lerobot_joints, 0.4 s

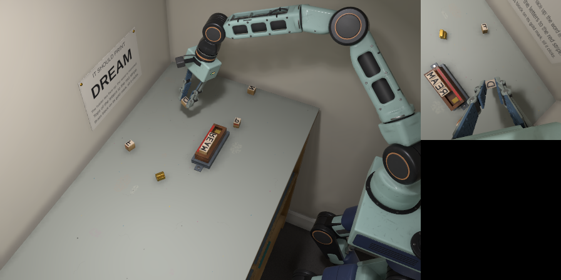R joints 36 50 46 72 -29 54 -62, 699 -64 939, 29 15 -95, 91 -35 22, 25. Torso joints 296. Base. Camera 204 816 1916, 27 -59 -76, -90 -43 1
{"j1.pos": 35.8, "j2.pos": 49.9, "j3.pos": 46.5, "j4.pos": 72.5, "j5.pos": -29.2, "j6.pos": 54.2, "j7.pos": -62.5, "grip.pos": 18, "t1.pos": 296.4, "forward.pos": 0.0, "left.pos": 0.0, "turn_left.pos": 0.0}

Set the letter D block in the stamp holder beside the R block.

{"j1.pos": 48.9, "j2.pos": 44.9, "j3.pos": 55.3, "j4.pos": 89.3, "j5.pos": -23.3, "j6.pos": 53.2, "j7.pos": -76.0, "grip.pos": 0, "t1.pos": 296.4, "forward.pos": 0.0, "left.pos": -0.1, "turn_left.pos": 0.0}
